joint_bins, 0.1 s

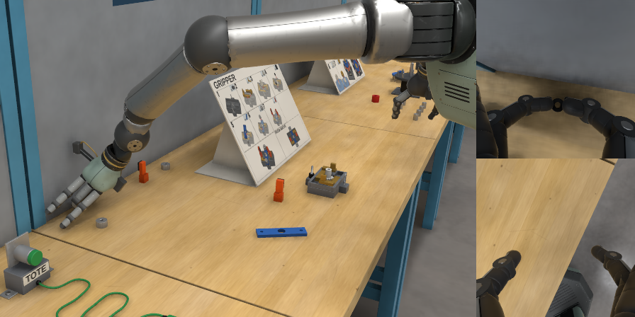R joints 109 41 -123 125 -73 -22 -73, 502 -246 144, 35 -18 -92, -44 -90 1, 89, tips 0 -54 146, 23 103 129, 0 53 147, -23 102 129. L joints 82 67 -124 65 -29 -15 -136, 574 716 14, 39 43 -81, 66 -74 -8, 9, tips 0 16 128, 23 -95 135, 0 -10 129, -23 -97 134. Torso joints 825. Base. Camera -632 969 619, 81 -45 -37, -47 -88 4

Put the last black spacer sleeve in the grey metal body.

128 128 128 128 128 128 128 180 128 128 128 128 128 128 128 128 128 128 128 128 139 136 131 143 117 120 127 0 128 129 129 128 128 128 128 126 130 128 130 129 128 128 128 128
